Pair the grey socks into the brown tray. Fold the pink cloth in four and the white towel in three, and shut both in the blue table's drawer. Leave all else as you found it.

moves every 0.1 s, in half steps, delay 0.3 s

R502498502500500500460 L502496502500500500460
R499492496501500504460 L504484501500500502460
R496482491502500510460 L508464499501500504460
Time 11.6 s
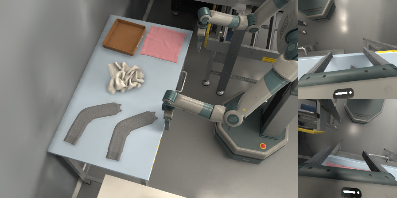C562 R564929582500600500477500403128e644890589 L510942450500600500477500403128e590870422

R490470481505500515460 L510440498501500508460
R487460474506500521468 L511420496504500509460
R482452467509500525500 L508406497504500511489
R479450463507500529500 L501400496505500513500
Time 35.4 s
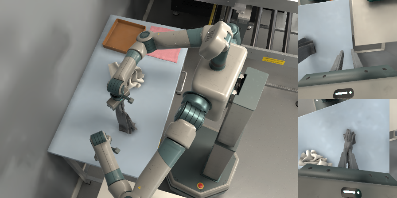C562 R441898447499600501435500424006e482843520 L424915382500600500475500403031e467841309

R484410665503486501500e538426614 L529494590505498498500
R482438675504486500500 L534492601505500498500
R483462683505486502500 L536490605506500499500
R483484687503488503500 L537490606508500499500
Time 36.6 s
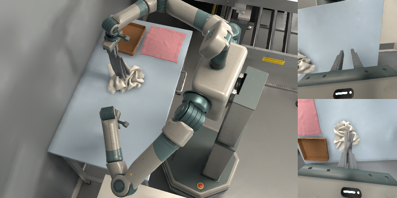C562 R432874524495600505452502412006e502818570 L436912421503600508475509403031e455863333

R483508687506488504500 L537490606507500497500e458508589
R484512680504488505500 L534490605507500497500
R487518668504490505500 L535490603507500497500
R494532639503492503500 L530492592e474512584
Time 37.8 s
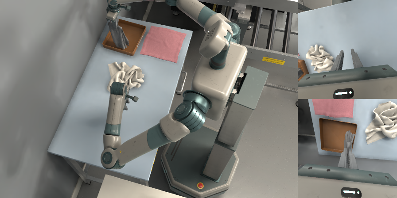C562 R429892589492599507464504407006e520824586 L448910458505599516476517404031e441867365

R532588567503500503500
R533586569
R533586569
R535586568
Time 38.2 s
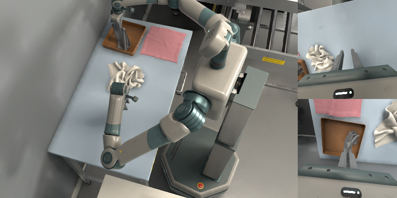C562 R433906599492599508464504407006e524831587 L448910458505598517476517405031e441867365

R533586569
R533586569502498504500
R532586567
R531578560
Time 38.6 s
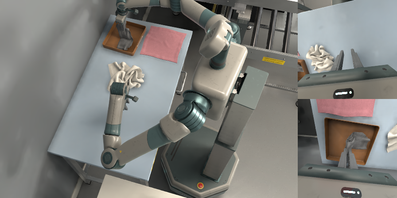C562 R438920610491599508463504407006e526838587 L448910458505598517476517405031e441867365

R527566551503500501500
R519544533
hold
hold
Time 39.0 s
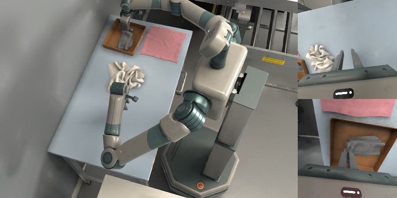C562 R442932620490599508464504407006e527844585 L448910458505598517476517405031e441867365

hold
hold
hold
hold
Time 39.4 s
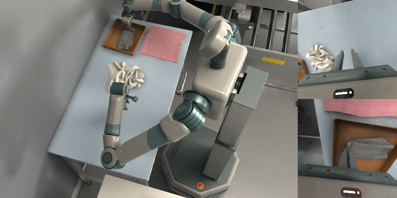C562 R443936622490599509464505407006e526846584 L448910458505598517476517405031e441867365

R501496497
R500496496 L501500497
hold
hold
L501498497
hold
hold
R500496496501500502525
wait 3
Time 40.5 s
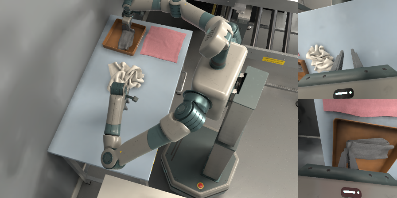C562 R443936622490599509464505407027e526845584 L448910458505598517476517405031e441867365

hold
hold
hold
hold
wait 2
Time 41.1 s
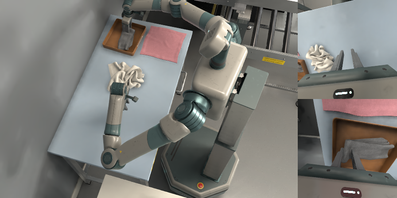C562 R443936622489599510464505407031e527846584 L448910458505598517476517405031e441867365

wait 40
R505492498500498500500 L503500516501506502500
R510482498499494498500 L508502547504518505500
R512470497501490497500 L514504586508532508500
R516458497501488497500e513474518 L522506622509544511500
R521452497501484497500 L527508648513554514500
R525452498500480496500 L528508661514558516500
R535456500501472493500 L528508665514560518500
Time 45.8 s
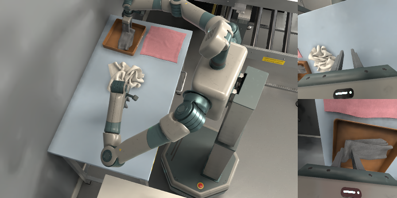C562 R444933622490599509467506406031e529844586 L448910465505598518466519408031e439869374

R539462500502462490500 L528508665514560518500
R552470503503452488500 L528510665516560517500
R562480505504440485500 L527508663516558517500
R569488508504434485500 L526508661516558517500
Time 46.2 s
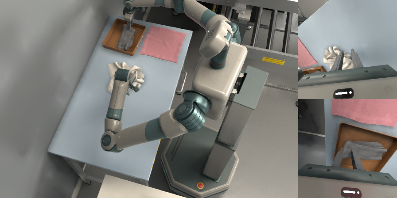C562 R447927622491599509475507403031e532840590 L452912486504597523442520421031e438870390

R572492509503428483500 L527508659516558517500
R575496510505426482500 L525508655515556515500e520474623
R575496510505426482500 L525508653515556515500
R575496510505426482500e544482520 L524508651515556515500
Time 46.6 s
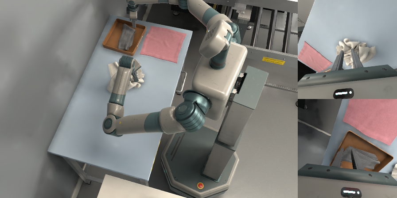C562 R456924623495599510509510401031e541837595 L456914515504596529417519448031e440868416

R575496510505426482500 L525506653515556515500
R575496510505424482500 L526508652515556515500
R576498512505424482500 L526510651516556517500
R570504510504424480500 L524524643516554517500
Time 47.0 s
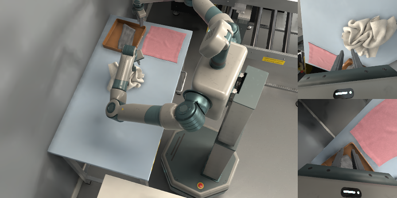C562 R466924625500599511543510410031e547836597 L459915536506594534405516472031e443865430

R566516510504426480500 L521544631516554517500
R555526506505432482500 L518560610514550516500
R544530505504440485500 L514568586512544512500
R531526501502456490500 L508558558509532509500
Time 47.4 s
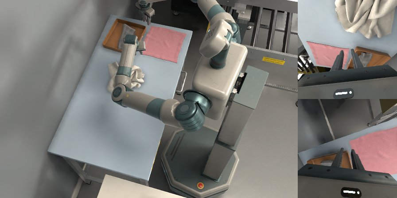C562 R478924628504599516579506438031e557833601 L464918562510592538401508507031e454859453

R520514500502472495500 L505538531507518506500
hold
R505500496
hold
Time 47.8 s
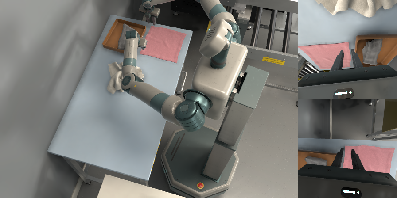C562 R485929629506598519594501465031e561834602 L466928576514590540404502529031e464858464

hold
hold
hold
hold
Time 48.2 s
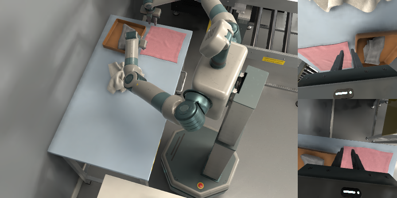C562 R486929629506598520595500469031e561834602 L466929577514590541405500531031e465859464

L500496496
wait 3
R500518496 L503518497
R499538494 L504538498
R499552492 L504552498
R499550494500498500500 L504552498
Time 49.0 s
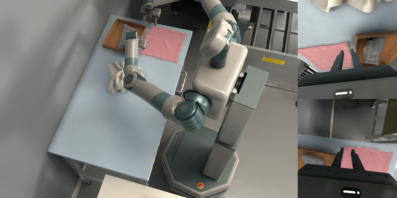C562 R486930629506598520595500469031e561834602 L466929577514590541405500531031e465859464

R500546496 L502544499
R501538497e476518491 L501538497501498502500
R500526496 L501526497
R500514496
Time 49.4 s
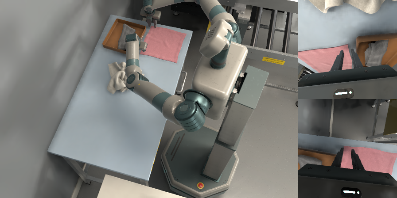C562 R485936628506598520595500469031e559838600 L466936577514590541405501531031e468861465

L502510495
hold
hold
R501506497500500500490 L502510495498500501470
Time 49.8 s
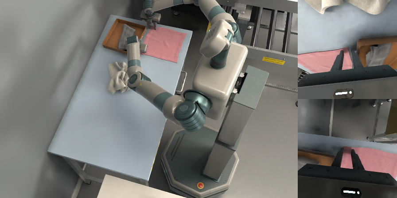C562 R485940628506598520595500470031e558839600 L466940577513590542405500531030e470862466

R501506497500500500490
R501506497500500500490
R501506497500500500490
R501506497500500500493
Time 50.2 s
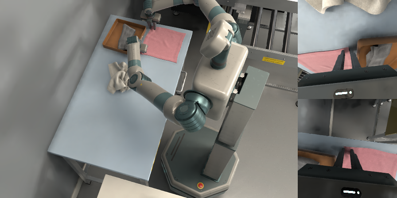C562 R485941628506598520595500470021e557839600 L466940577513590542405500530003e470862466

R502506499500500500494
hold
hold
hold
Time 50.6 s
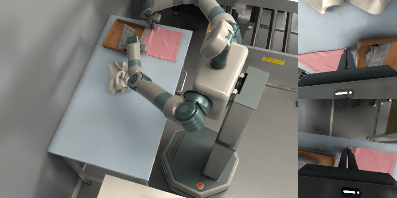C562 R485941628506598520595500470005e557839600 L466940577513590542405500530003e470862466

R504506498500500500490
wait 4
R515490493501502502500 L514494492501500502500
R530474489502502504500 L530474484501500506500e474504476
R547452483503500507500 L552450479502500510500
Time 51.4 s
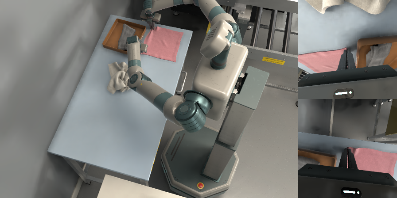C562 R485941628506598520595501470004e557839600 L466940577513590542405500530003e470862466

R558430478505500511500 L567428474503500512500
R566418475504500514500 L577412470504500514500
R569414473505500515500 L579406467504500514500
R571416473505500515500 L579408467504502514500
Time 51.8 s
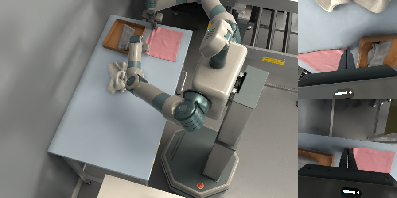C562 R489937627504598521595503470004e563837601 L470936576510590543405496530002e467863463

R571420473505500515500 L580412469504502514500
R575436471506500517500 L583430470505500515500
R579454471506500519500 L590452466506500517500e506496508
R581484470506500519500 L591486468506500519500e518510512
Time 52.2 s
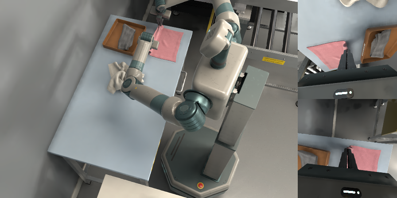C562 R501923623495597524595512470004e584828605 L484921571503589545406487530002e461862458

R577510470506500519500 L587514470506500519500
R569532473506500517500 L579540471506500517500
R564546476506500517500 L571554473506500517500
R559554476505500515500 L567562474505500515500
